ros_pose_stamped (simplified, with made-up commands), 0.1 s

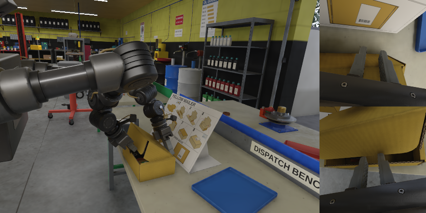R 519 -37 919, 62 26 -74, 18 -96 -20, 20. L 695 -54 871, 29 -34 -90, -10 -94 32, 24. Base. Camera 268 -794 1327, 42 86 -28, 90 -43 5
right_pose: {position: {x: 0.5189, y: -0.0374, z: 0.9190}, orientation: {x: -0.932, y: -0.050, z: -0.338, w: 0.123}}
right_gripper: {position: 0.0197}
left_pose: {position: {x: 0.6946, y: -0.0537, z: 0.8711}, orientation: {x: 0.974, y: -0.023, z: 0.152, w: 0.169}}
left_gripper: {position: 0.0238}
base: {forward: 0.0000, left: 0.0000, turn_left: 0.000}

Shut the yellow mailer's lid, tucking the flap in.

right_pose: {position: {x: 0.5178, y: -0.0378, z: 0.9168}, orientation: {x: -0.932, y: -0.048, z: -0.338, w: 0.122}}
right_gripper: {position: 0.0199}
left_pose: {position: {x: 0.6936, y: -0.0563, z: 0.8740}, orientation: {x: 0.953, y: -0.044, z: 0.249, w: 0.168}}
base: {forward: -0.0001, left: 0.0000, turn_left: 0.000}
